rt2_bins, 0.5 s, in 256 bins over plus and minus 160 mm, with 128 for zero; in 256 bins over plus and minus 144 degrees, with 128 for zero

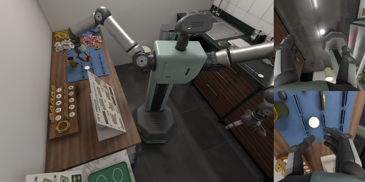R -228 -707 920, -2 11 -99, -21 97 11, 23, tips 0 -21 145, 23 20 147, 0 20 147, -23 19 147. L 435 373 935, 0 0 -100, 0 -100 0, 126, tips 0 76 145, 23 -74 147, 0 -74 147, -23 -74 147. Base. Camera 741 -310 1706, -61 5 -79, 4 100 4

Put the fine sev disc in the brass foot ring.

0 54 135 112 129 128 132 207 128 128 128 128 128 128 128 128 128 128 128 128 128 128 128 128 128 128 0 128 128 128 128 128 128 128 128 128 128 128 128 128 128 128
